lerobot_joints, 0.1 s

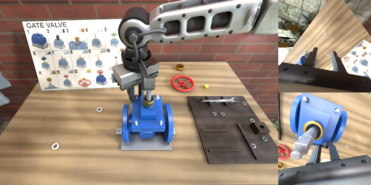R joints 102 14 -103 100 -80 78 -126, 388 8 154, 1 1 -100, -51 86 1, 23. L joints 146 73 -123 130 -65 97 -7, 301 284 274, 0 0 -100, 87 50 0, 43. Torso joints 354. Base. Head 0 49. Camera 118 0 476, 66 0 -75, 0 -100 0
{"right_j1.pos": 102.0, "right_j2.pos": 13.6, "right_j3.pos": -102.5, "right_j4.pos": 100.0, "right_j5.pos": -80.3, "right_j6.pos": 78.0, "right_j7.pos": -126.2, "right_grip.pos": 21, "left_j1.pos": 145.5, "left_j2.pos": 73.0, "left_j3.pos": -122.5, "left_j4.pos": 129.5, "left_j5.pos": -65.4, "left_j6.pos": 97.1, "left_j7.pos": -6.6, "left_grip.pos": 39, "t1.pos": 353.7, "forward.pos": 0.0, "left.pos": 0.0, "turn_left.pos": 0.0, "pan.pos": 0.0, "tilt.pos": 48.7}

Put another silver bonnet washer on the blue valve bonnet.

{"right_j1.pos": 104.9, "right_j2.pos": 14.7, "right_j3.pos": -102.2, "right_j4.pos": 100.7, "right_j5.pos": -77.5, "right_j6.pos": 78.7, "right_j7.pos": -124.3, "right_grip.pos": 21, "left_j1.pos": 145.6, "left_j2.pos": 73.0, "left_j3.pos": -122.5, "left_j4.pos": 129.5, "left_j5.pos": -65.3, "left_j6.pos": 97.2, "left_j7.pos": -6.6, "left_grip.pos": 39, "t1.pos": 353.0, "forward.pos": 0.0, "left.pos": 0.0, "turn_left.pos": 0.0, "pan.pos": 0.0, "tilt.pos": 48.6}
